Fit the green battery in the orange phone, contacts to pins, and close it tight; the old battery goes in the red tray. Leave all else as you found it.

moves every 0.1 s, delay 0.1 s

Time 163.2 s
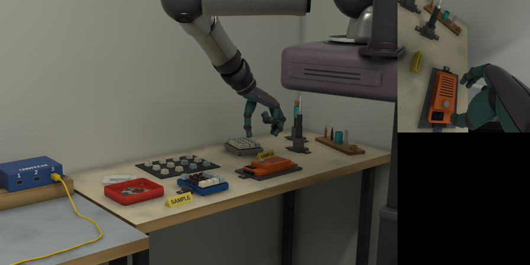C514 R540593632500600500595500532060t515509625i524584626m507584625r490540566l478539559e490502545

hold
hold
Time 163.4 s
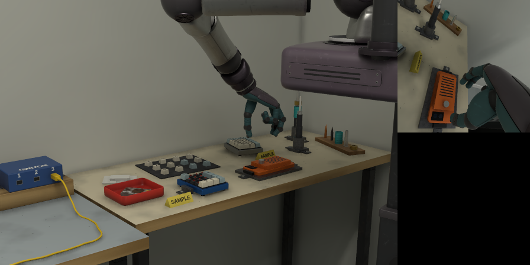C514 R540593632500600500595500532060t515509625i524584626m507584625r490540566l478539559e490502545

done
